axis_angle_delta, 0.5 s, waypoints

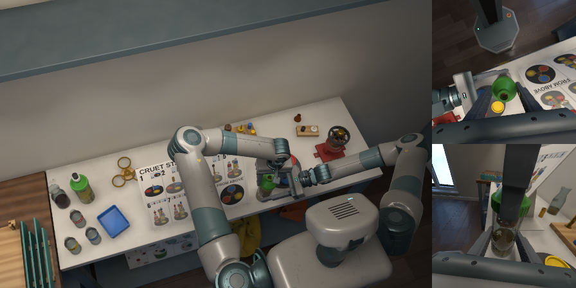R 463 -64 52, 16 88 -45, 98 -19 -1, 60. L 461 -73 151, -1 -1 -100, 23 97 -1, 66. Base. Camera -111 404 1678, 45 -19 -87, -31 -95 4

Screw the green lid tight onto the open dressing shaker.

right position: 0.0 0.0 0.0; rotation: -0.72 -0.59 0.36 0.5; gripper: 5.0
left position: 0.0 0.1 0.0; rotation: 0.03 -0.02 -1.00 20.0; gripper: 5.6
base: 0.0 0.0 0.0
